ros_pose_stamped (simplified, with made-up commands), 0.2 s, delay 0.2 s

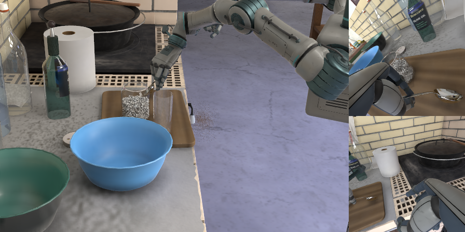R 567 -251 199, 1 69 -73, 98 -14 -12, 19, tips 15 28 122, 21 95 122, 5 29 74, -8 26 66, -19 29 67. L 637 24 96, 5 0 -100, -30 -96 -1, 0, tips 15 -38 122, 21 -46 117, 4 -28 74, -13 -85 120, -28 -88 105. Camera -33 1489 792, 34 -82 -46, -92 -40 3
right_pose: {position: {x: 0.5673, y: -0.2506, z: 0.1991}, orientation: {x: -0.716, y: -0.593, z: -0.240, w: 0.280}}
right_gripper: {position: 0.0193}
right_thumb: {thumb_x: 0.0151, thumb_y: 0.0275, thumb_z: 0.1218}
right_index: {index_x: 0.0213, index_y: 0.0950, index_z: 0.1216}
right_middle: {middle_x: 0.0053, middle_y: 0.0286, middle_z: 0.0738}
right_ring: {ring_x: -0.0080, ring_y: 0.0262, ring_z: 0.0665}
right_little: {little_x: -0.0187, little_y: 0.0285, little_z: 0.0667}
left_pose: {position: {x: 0.6373, y: 0.0243, z: 0.0963}, orientation: {x: -0.988, y: 0.149, z: -0.026, w: 0.003}}
left_gripper: {position: 0.0000}
left_thumb: {thumb_x: 0.0150, thumb_y: -0.0377, thumb_z: 0.1219}
left_index: {index_x: 0.0208, index_y: -0.0463, index_z: 0.1171}
left_middle: {middle_x: 0.0045, middle_y: -0.0277, middle_z: 0.0743}
left_ring: {ring_x: -0.0131, ring_y: -0.0845, ring_z: 0.1199}
left_little: {little_x: -0.0278, little_y: -0.0876, little_z: 0.1048}

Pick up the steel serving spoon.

right_pose: {position: {x: 0.5672, y: -0.2508, z: 0.1989}, orientation: {x: -0.716, y: -0.593, z: -0.240, w: 0.280}}
right_gripper: {position: 0.0191}
right_thumb: {thumb_x: 0.0155, thumb_y: 0.0279, thumb_z: 0.1213}
right_index: {index_x: 0.0213, index_y: 0.0944, index_z: 0.1221}
right_middle: {middle_x: 0.0053, middle_y: 0.0286, middle_z: 0.0737}
right_ring: {ring_x: -0.0087, ring_y: 0.0262, ring_z: 0.0686}
right_little: {little_x: -0.0162, little_y: 0.0288, little_z: 0.0644}
left_pose: {position: {x: 0.6183, y: 0.0333, z: 0.0626}, orientation: {x: -0.983, y: 0.182, z: -0.023, w: -0.001}}
left_thumb: {thumb_x: 0.0154, thumb_y: -0.0395, thumb_z: 0.1216}
left_index: {index_x: 0.0203, index_y: -0.0421, index_z: 0.1151}
left_middle: {middle_x: 0.0055, middle_y: -0.0289, middle_z: 0.0735}
left_ring: {ring_x: -0.0131, ring_y: -0.0865, ring_z: 0.1199}
left_little: {little_x: -0.0278, little_y: -0.0878, little_z: 0.1044}
